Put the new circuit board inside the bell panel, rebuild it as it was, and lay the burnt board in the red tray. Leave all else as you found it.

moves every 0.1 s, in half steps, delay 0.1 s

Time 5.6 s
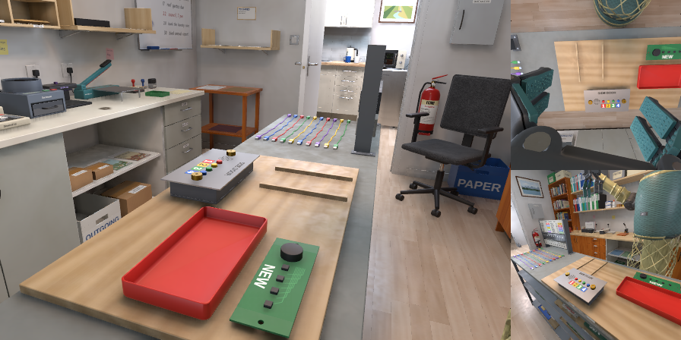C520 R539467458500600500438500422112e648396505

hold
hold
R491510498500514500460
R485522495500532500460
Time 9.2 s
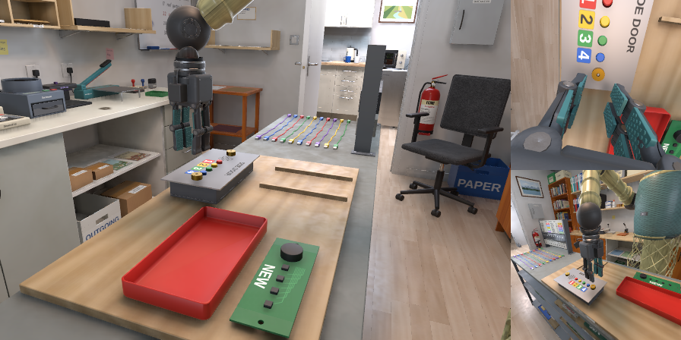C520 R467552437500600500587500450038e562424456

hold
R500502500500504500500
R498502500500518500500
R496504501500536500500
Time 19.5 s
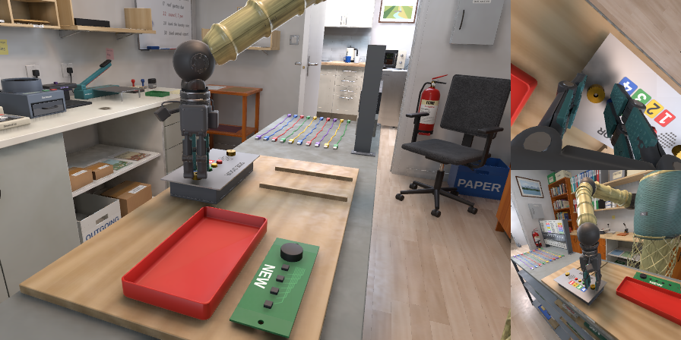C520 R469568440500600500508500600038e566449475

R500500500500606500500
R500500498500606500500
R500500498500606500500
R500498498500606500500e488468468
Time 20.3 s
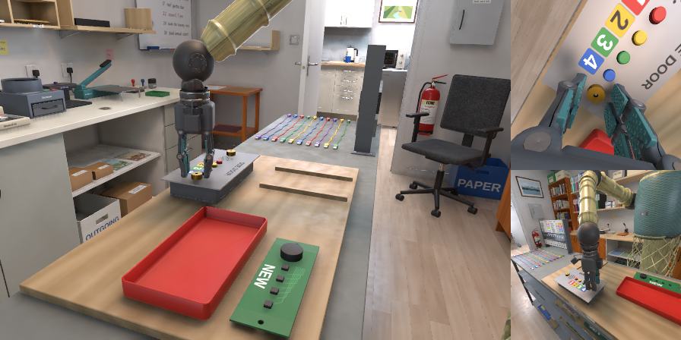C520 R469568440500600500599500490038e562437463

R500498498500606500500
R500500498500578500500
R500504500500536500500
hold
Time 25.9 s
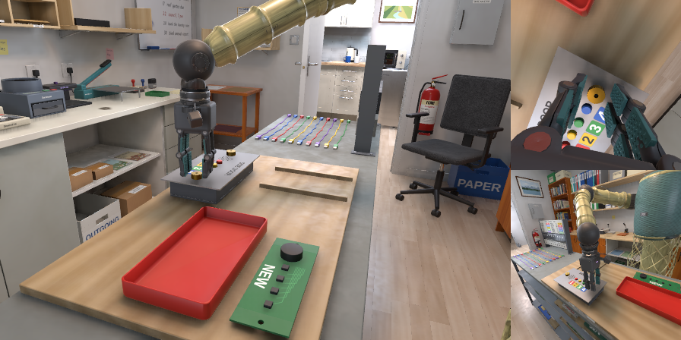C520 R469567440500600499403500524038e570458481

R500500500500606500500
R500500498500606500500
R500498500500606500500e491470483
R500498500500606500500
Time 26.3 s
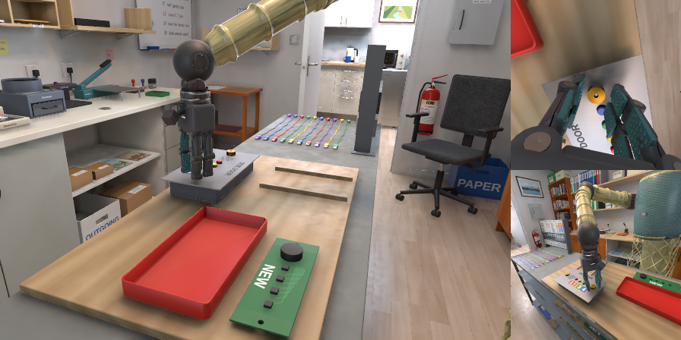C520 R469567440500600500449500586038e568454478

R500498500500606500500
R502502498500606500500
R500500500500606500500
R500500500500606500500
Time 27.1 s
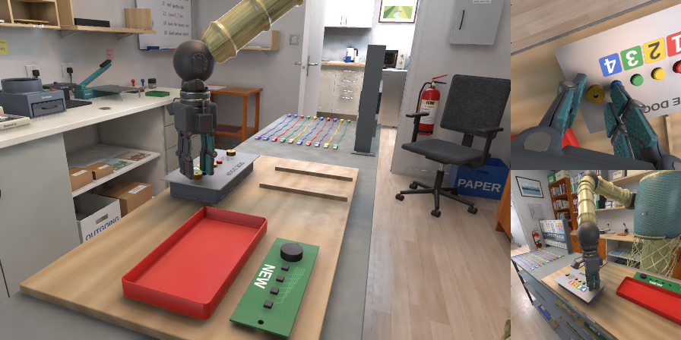C520 R469567440500600500587500550038e564442469

R500500502500606500500
R500500500500606500500
R502500500500606500500e484470458
R500498498500606500500
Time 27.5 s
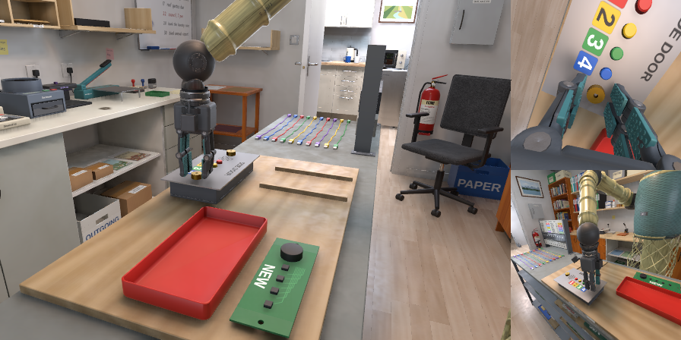C520 R469568440500600500596500473038e561436463

R500500498500584500500
R500502500500542500500
R500504502
hold
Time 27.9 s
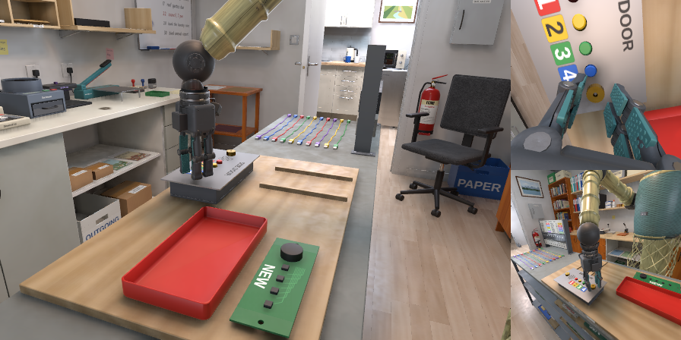C520 R469568440500600500565500424038e559432456

hold
hold
hold
R500500500500500498483
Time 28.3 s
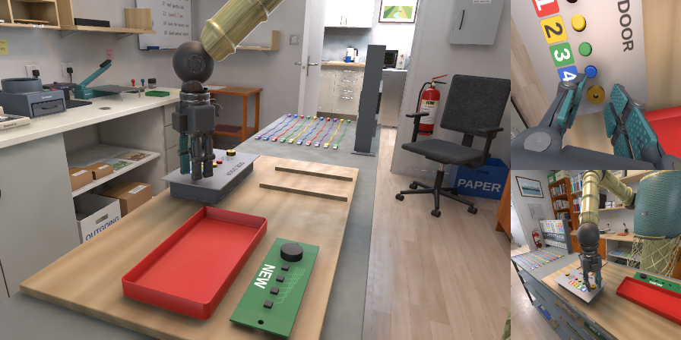C520 R469568440500600500565500424038e559432456

R500500500500492498500
R500500500500456500500
R500500500500416500500
R500500500500396500497
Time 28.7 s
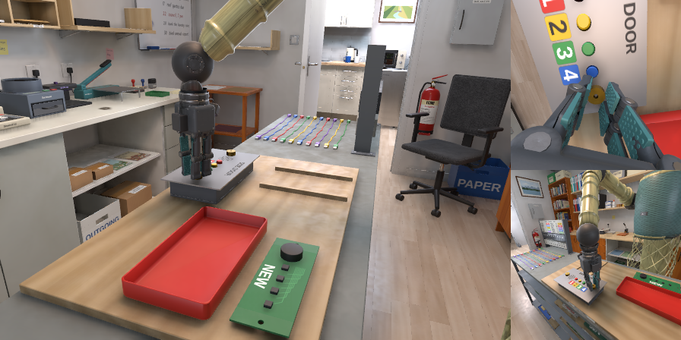C520 R469568440501600500575499434022e559434457

R500500500500392500500e513526536
R500500500498392500500
R500500498498394500496
R500500500498394500508
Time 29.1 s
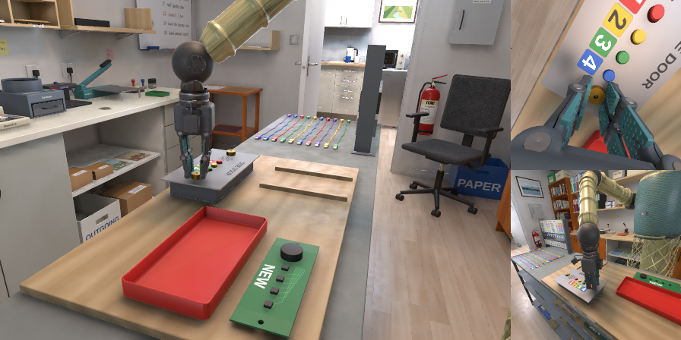C520 R469568440501600500600499507021e562439465

R500500500500394500500
R500500500500394500500e511526524
R500500498500392500500
R500500500498394500500
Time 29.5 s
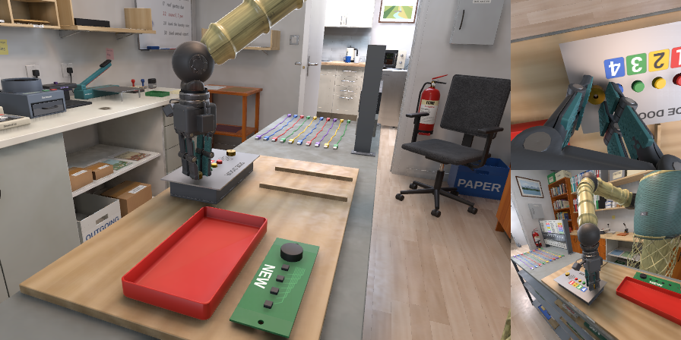C520 R469568440500600501565499576021e565445471

R500500500498394500500
R500500500500392500500
R500500500500394500500e507522515
R500500500500394500500
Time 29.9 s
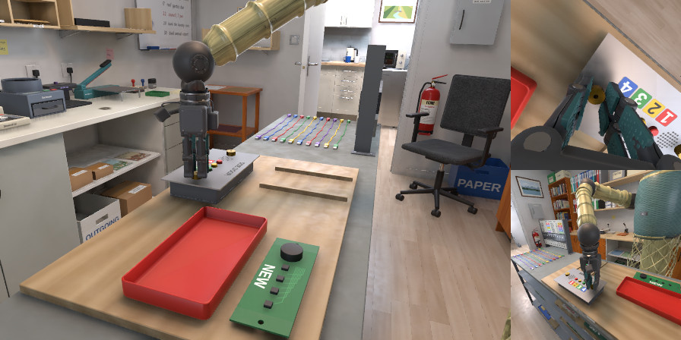C520 R469568440500600500490500600021e567451476

R500500500500394500500
R500500500500396500500
R500500500500398500500
R500500500500398500500
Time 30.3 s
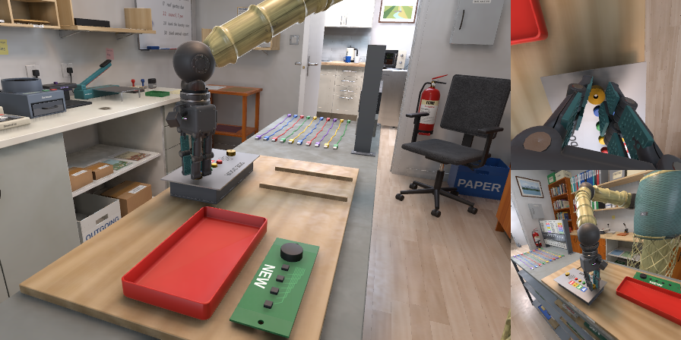C520 R469568440500600500423500563021e569456480

R500500500500398500500
R500500500500398500500
R500500500500398500500
R500500500500398500500
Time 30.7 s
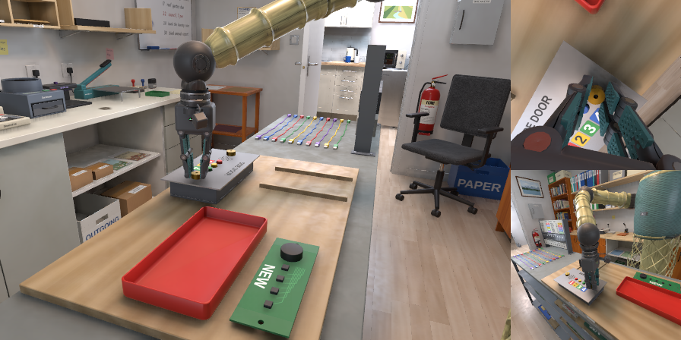C520 R469568440500600500400500492021e570460482

R500500500500398500500
R500500500500398500500
R500500500500398500500
R500500500500398500500
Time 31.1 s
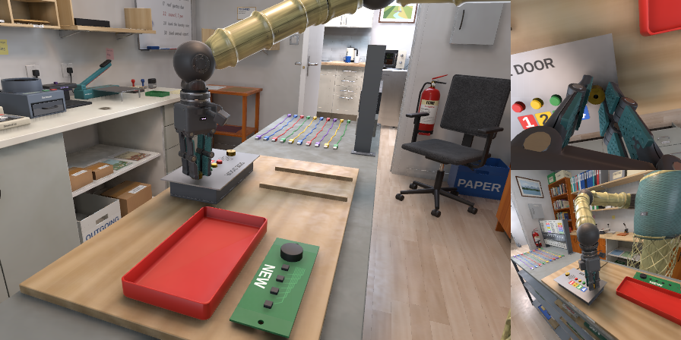C520 R469568440500600499433499426021e571464484

R502500500502400500500
R502500500502418500500
R502500500500458500500
hold
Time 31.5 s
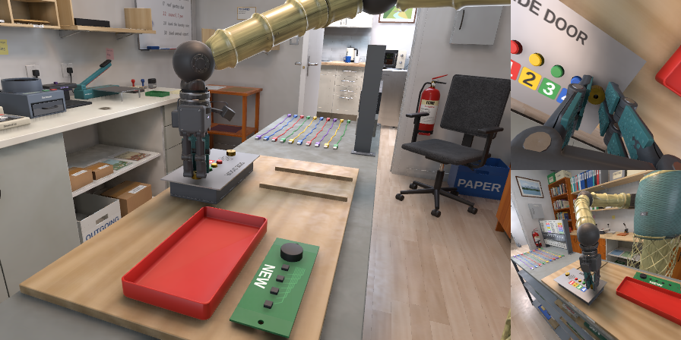C520 R469568440500600500497500400021e572467484

R502500500500498500500
hold
hold
R502496500500500498516
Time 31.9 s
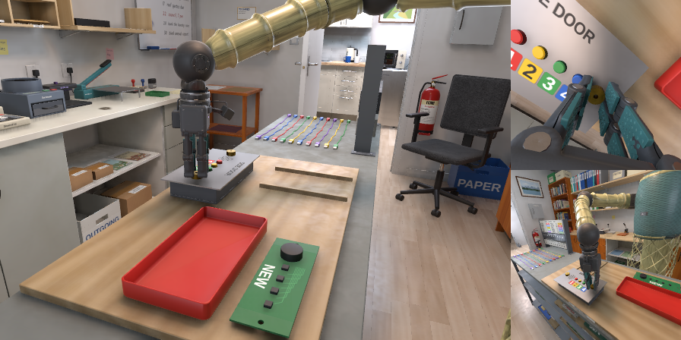C520 R469568440500600499503499400021e572467484

R502494500500508498500
R500494500500544500500e495484495
R500498498500580500500
R500498498500598500500
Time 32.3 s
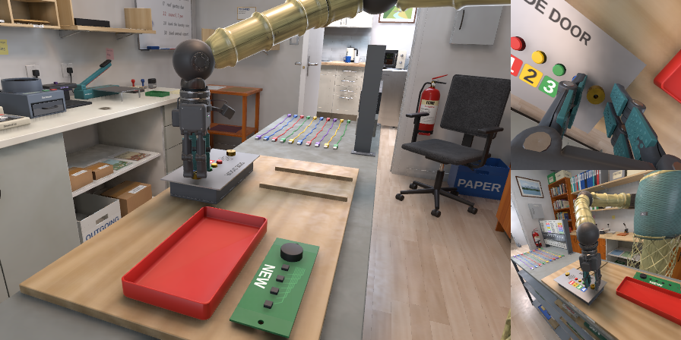C520 R469567440501600499490499401038e572466484

R500500498500602500500
R500500500500600500500
R500500500500600500500
R500498498500602500500
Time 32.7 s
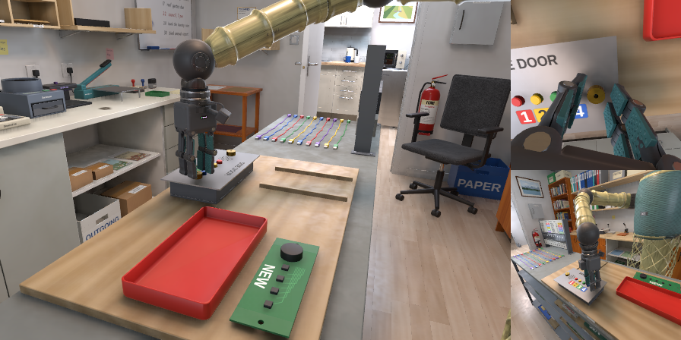C520 R469567440500600499425500434038e571463483

R500498498500602500500
R500500500500602500500
R500500500500602500500
R500500500500602500500e494478489
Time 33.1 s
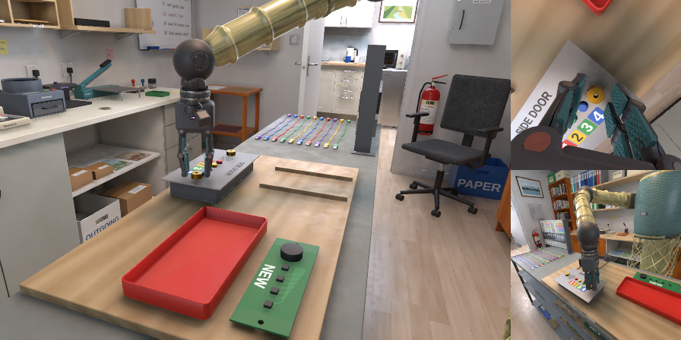C520 R469567440500600500400500504038e570459482

R500498500500600500500
R500498500500602500500
R500500498500604500500
R500500500500606500500
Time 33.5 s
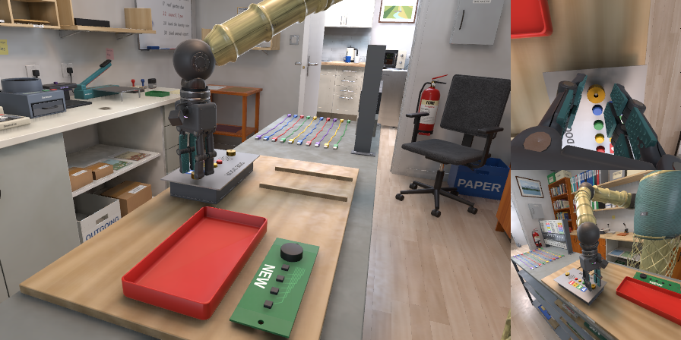C520 R469567440500600500431500572038e569455479

R500498500500608500500e490472481
R502498500500608500500
R500500498500606500500
R500500500500606500500
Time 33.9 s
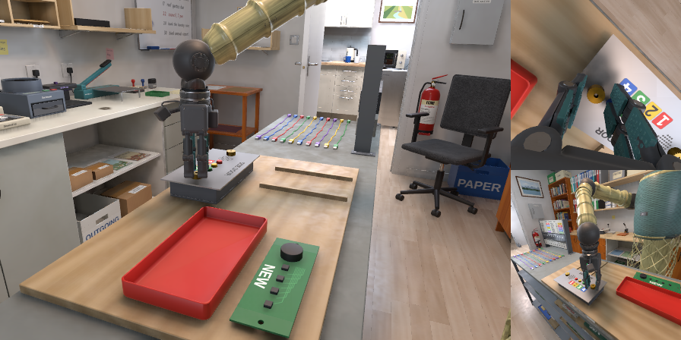C520 R469567440500600500503500600038e567450476

R500500500500606500500
R500498500500606500500e489468474
R500498498500606500500
R500498500500606500500
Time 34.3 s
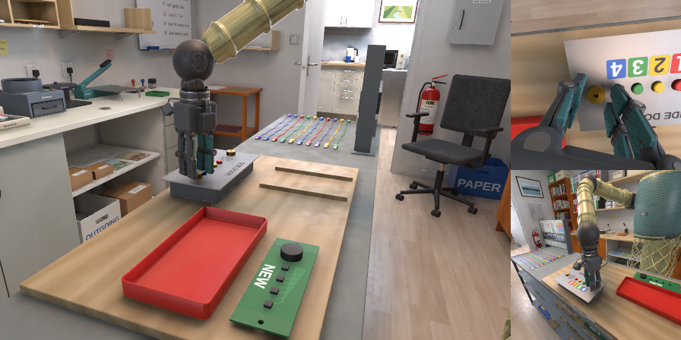C520 R469567440500600500574500568038e565444471

R500500500500606500500
R502500500500606500500
R500498498500608500500e487468462
R500498498500608500500
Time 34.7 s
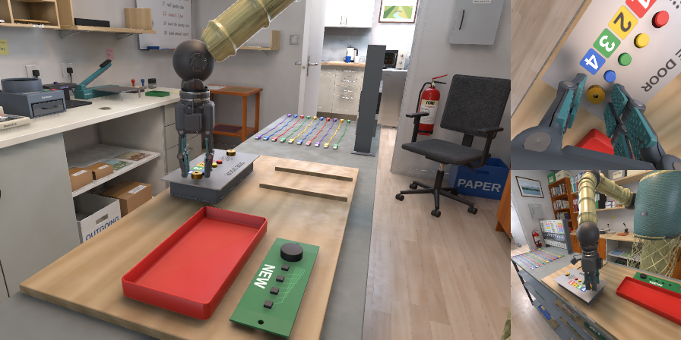C520 R469567440500600500600500495038e562438465

R500500500500606500500
R500502500500586500500
R500502500500544500500
R500502500500512500500
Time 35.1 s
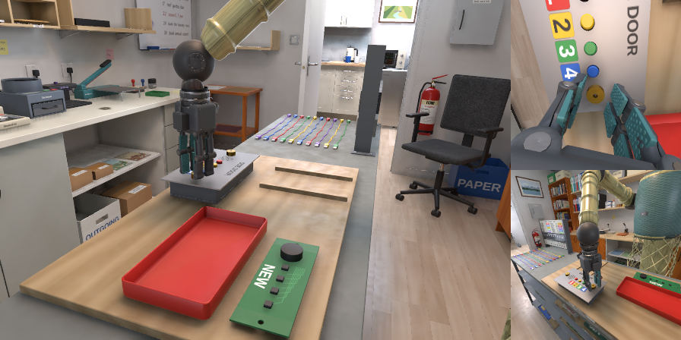C520 R469568440500600500569500428038e560433457

hold
hold
hold
R500500500500500500483
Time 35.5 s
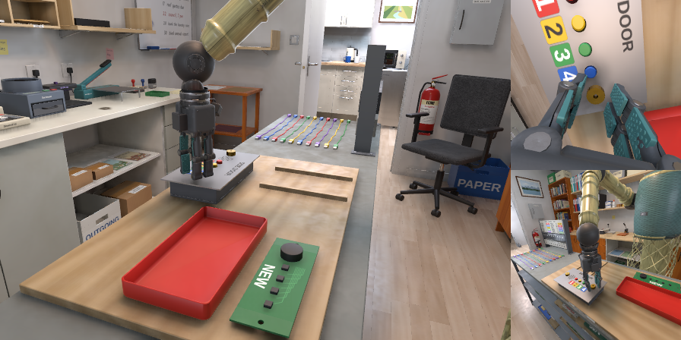C520 R469568440500600500565500424038e559433457

R500500500500492500500
R500500500500456500500
R502500500500416500497
R502500500500396500500e511524535
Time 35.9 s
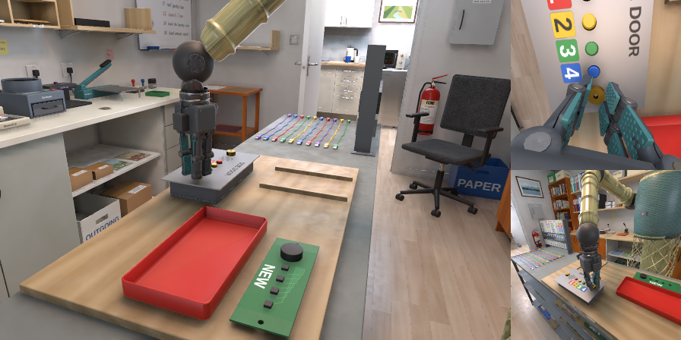C520 R469568440500600500580500441022e560434458

R502500500500392500500
R500500500500392500496
R500500500500394500508
R500500500500394500500
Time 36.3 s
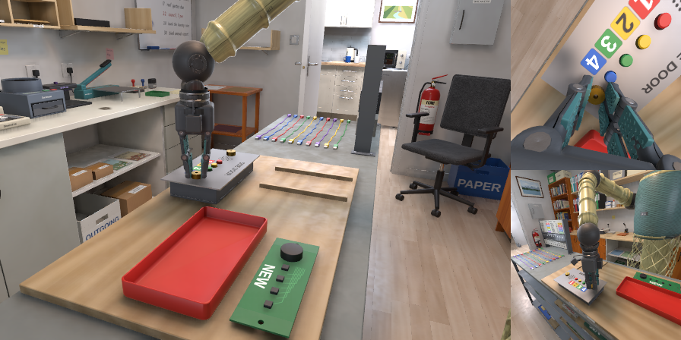C520 R469568440500600500599500517021e563440466

R500500500500394500500
R500500500500394500500
R500500500500392500500e510522520
R500500500498394498500
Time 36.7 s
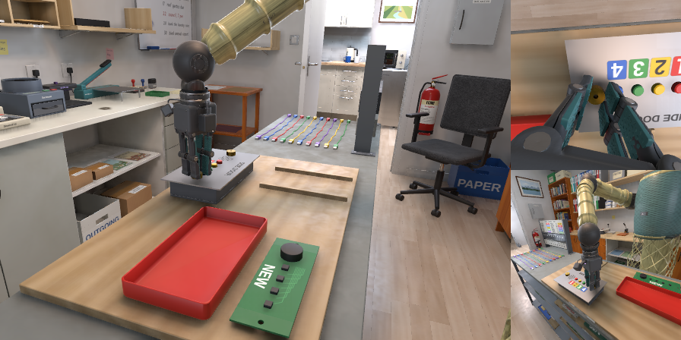C520 R469568440500600501557500582021e565446472

R500500500500394498500
R502500500500394500500
R502500500498394500500
R502500500500392500500
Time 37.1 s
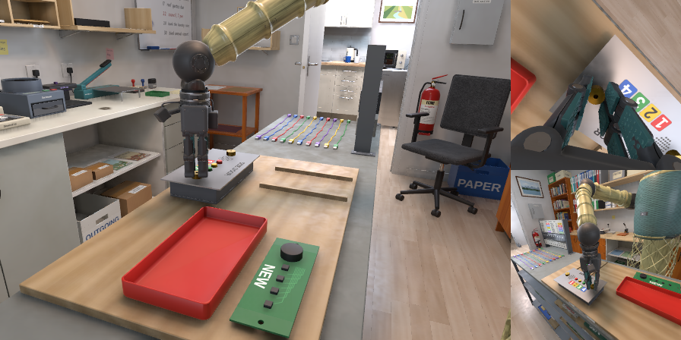C520 R469568440500600500481500598021e567451477

R502500500500392500500
R500500500500396500500
R500500500500398498500
R500500500500398500500
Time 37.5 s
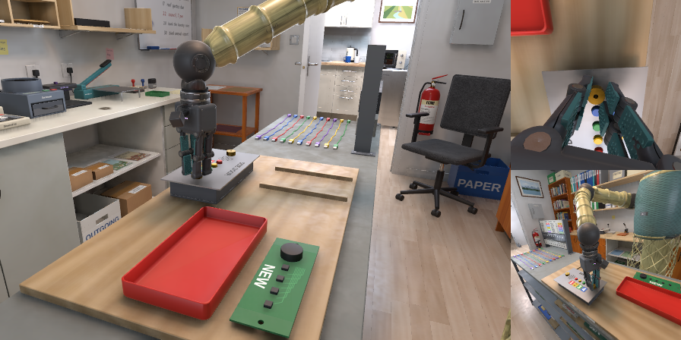C520 R469568440500600500417500555021e569457480

R502500500500398500500e505510507
R502500500500398500500
R502500500500398500500
R502500500500398500500
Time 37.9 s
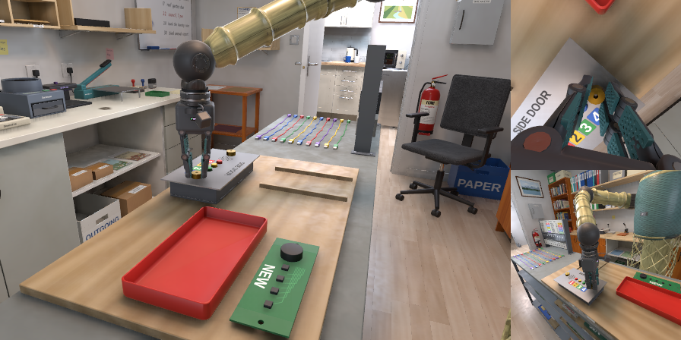C520 R469568440500600500402500482021e570460482

R502500500500398500500
R502500500500398500500
R502500500500398500500
R502500500502398500500
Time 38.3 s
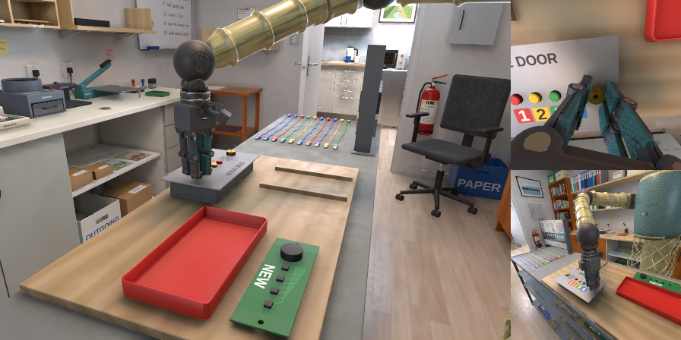C520 R469568440500600499441499419021e572464484

R502500500502398500500
R502500500500416498500
R502500500500458498500
hold
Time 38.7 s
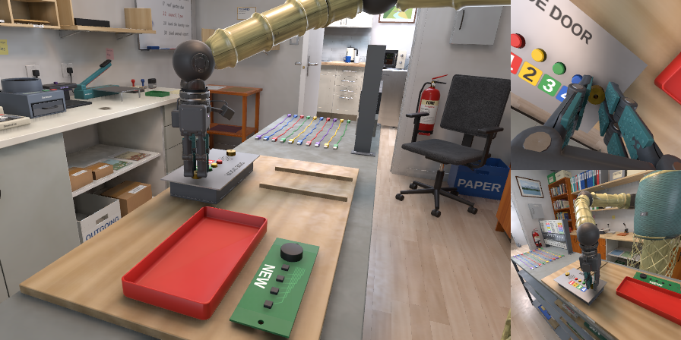C520 R469567440500600499502499400021e572467484

hold
R502496500500500500516
R502494500500508500500
R502494500500544500500
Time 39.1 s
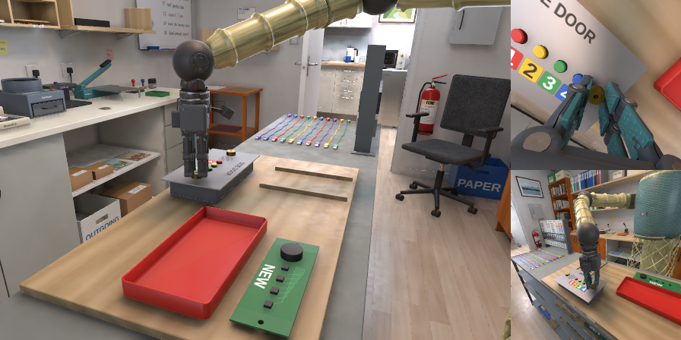C520 R469567440500600499504499400026e572467484

R500498498500580500500
R498500498500598500500
R498500500500602500500
R500498500500602500500
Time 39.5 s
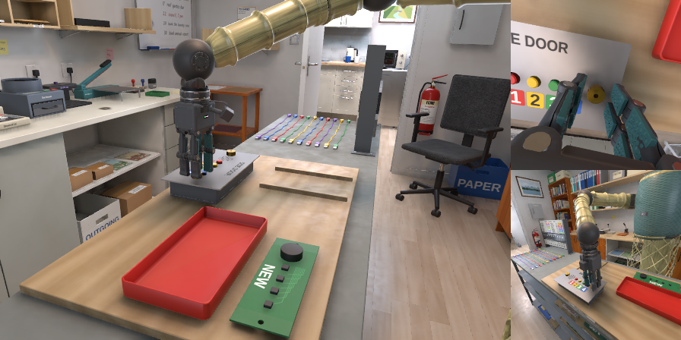C520 R469567440500600499448500415038e572465484

R502500498500602500500e494478491
R502500498500602500500
R500498498500600500500
R500498500500600500500
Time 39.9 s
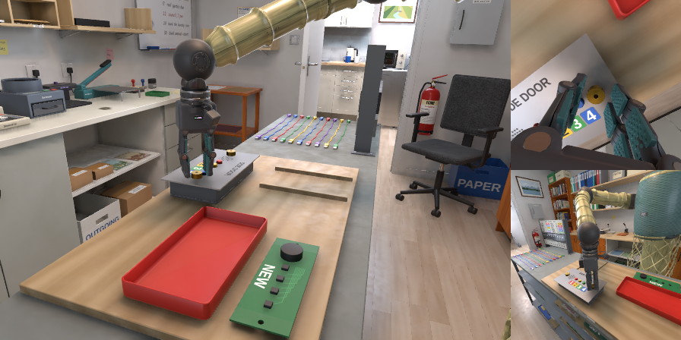C520 R469567440500600500403500475038e571461482

R500500502500602500500
R500500502500602500500
R500498498498604500500
R500500498498606500500
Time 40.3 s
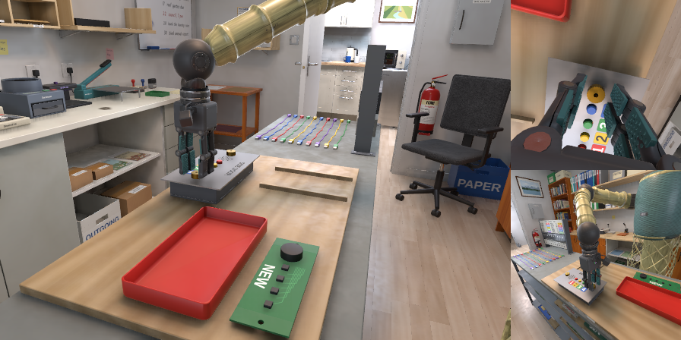C520 R469567440500600500413500549038e570457481

R500500500500606500500
R500500500500606500500e491472483
R500498500500606500500
R500498498500606500500
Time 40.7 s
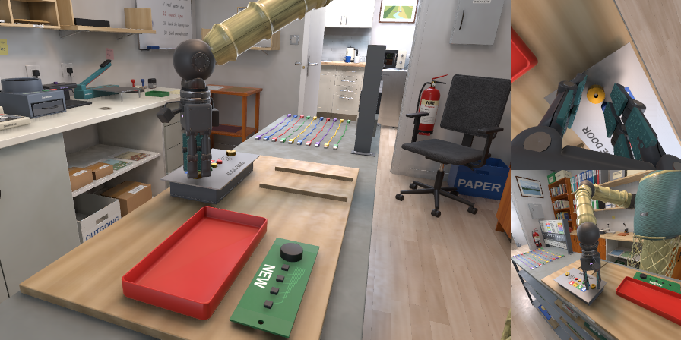C520 R469567440500600500474500596038e568453478

R500500498500606500500
R500500500500606500500
R502500500500606500500
R502498500500606500500e487470474
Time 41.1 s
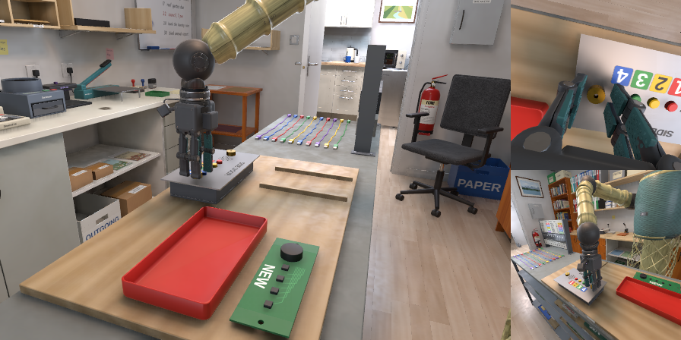C520 R469567440500600500551500586038e566448474

R500498500500606500500
R500500500500582500500
R500502500500540500500
R500504500
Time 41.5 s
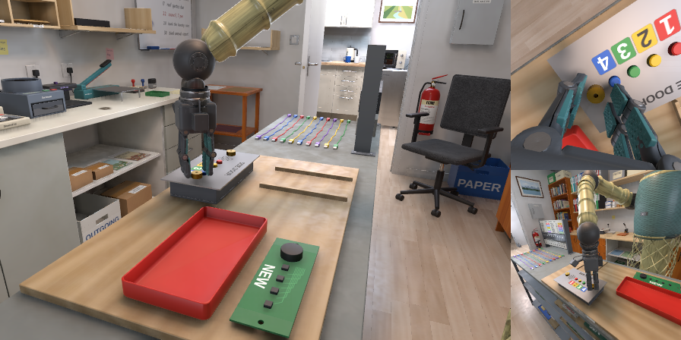C520 R469567440500600500593500536038e564442470

hold
R500500498500500500500
hold
hold
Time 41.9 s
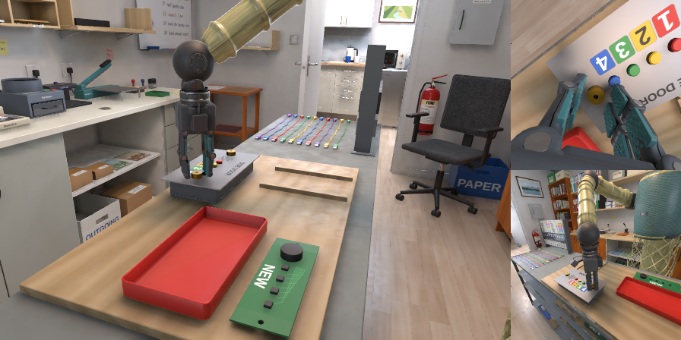C520 R469568440500600500594500535038e564442469

R500500500500500500483
R500500500500492500500
R500500500500456500500
R500500500500418500500
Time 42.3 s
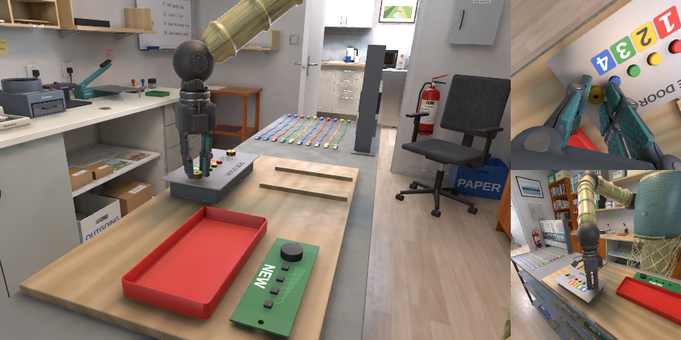C520 R469568440500600500591500541023e564442469

R500500500500400500496
R500500500500394500500
R500500500500394500500e508524519
R500500500500396500500
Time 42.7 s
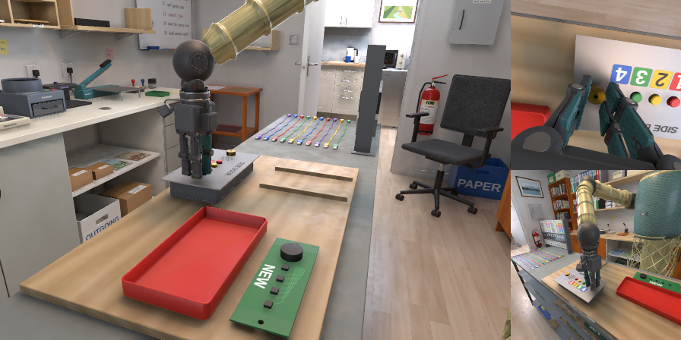C520 R469568440500600500540500592023e566448474

R500500500500396500500
R500500500500396500500
R500500500500394500500
R500500500500396500500
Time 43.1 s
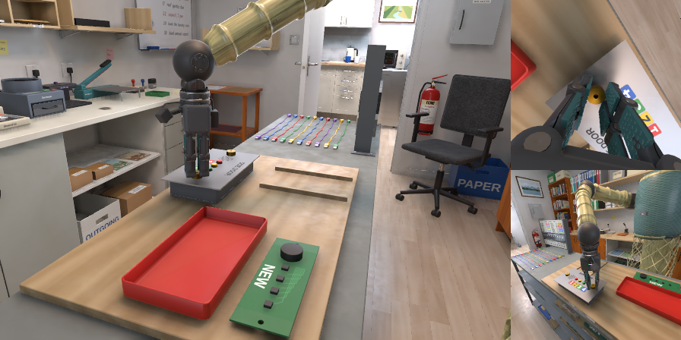C520 R469567440500600500463500593022e568453478

R500500500500396500500
R500500500500394498500
R500500500500396498500
R500500498500396500500
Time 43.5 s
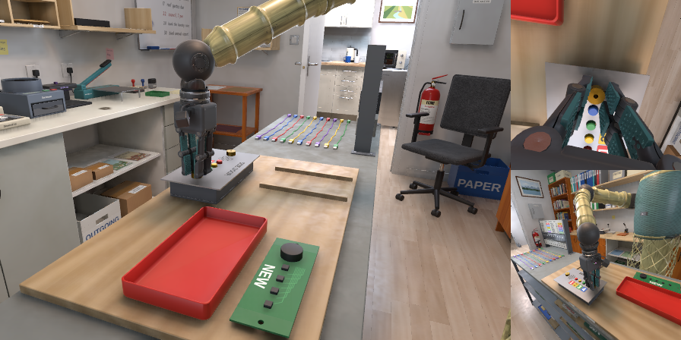C520 R469567440500600500408500540022e570458481

R500500498500396500500e505508505
R502500500500396500500
R500500500500394500500
R500500500500396500500
